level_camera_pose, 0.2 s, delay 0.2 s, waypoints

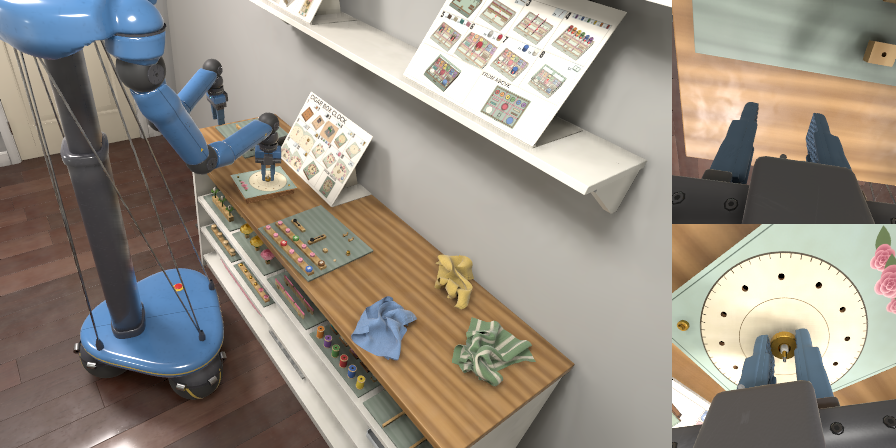R -162 1012 1559, 0 100 0, -99 0 -11, 22. L -409 958 1890, 4 100 6, 55 3 -83, 44. Base. Camera 1862, 6 61 79, 100 -10 0
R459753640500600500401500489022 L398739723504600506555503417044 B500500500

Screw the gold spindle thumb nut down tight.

R459753640500600499406500533027 L398739722
